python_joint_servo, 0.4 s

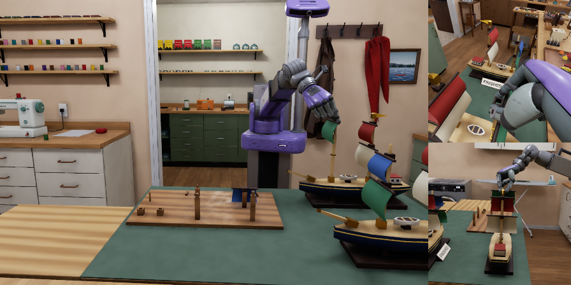R joints -19 109 117 25 -68 14, 659 336 287, -14 52 -84, 96 27 0, 0, tips 15 36 121, 16 62 122, 7 32 70, -8 28 64, -17 31 56. Torso joints 615. Base. Camera 1688 287 406, -92 -33 -20, -34 94 0
arm.servo_j([-0.340, 1.900, 0.117, 0.432, -1.179, 0.250])
arm.gripper.move(0.000)
arm.move_thumb(0.015, 0.036, 0.121)
arm.move_index(0.016, 0.062, 0.122)
arm.move_middle(0.007, 0.032, 0.070)
arm.move_ring(-0.008, 0.028, 0.064)
arm.move_little(-0.017, 0.031, 0.056)
torso.move(0.615)
base.move(0.000, 0.000, 0.000)

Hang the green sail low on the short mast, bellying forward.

arm.servo_j([-0.341, 1.884, 0.114, 0.433, -1.164, 0.243])
arm.move_thumb(0.016, 0.050, 0.116)
arm.move_index(0.018, 0.048, 0.118)
arm.move_middle(0.007, 0.032, 0.069)
arm.move_ring(-0.008, 0.028, 0.063)
arm.move_little(-0.017, 0.031, 0.057)
